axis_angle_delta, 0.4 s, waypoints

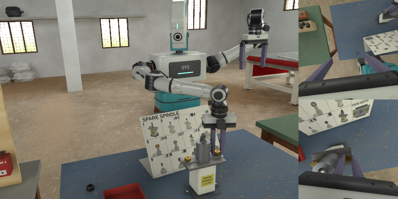R 590 -77 175, 0 0 -100, 35 94 0, 24. L 342 300 478, 0 0 -100, 0 -100 0, 128. Base. Camera 1352 -633 689, -91 31 -29, 33 94 -4

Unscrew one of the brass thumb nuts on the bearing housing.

right position: 0.0 0.0 0.0; rotation: 0.00 0.00 1.00 24.2; gripper: 3.9
left position: 0.0 0.0 0.0
base: 0.0 0.0 0.0
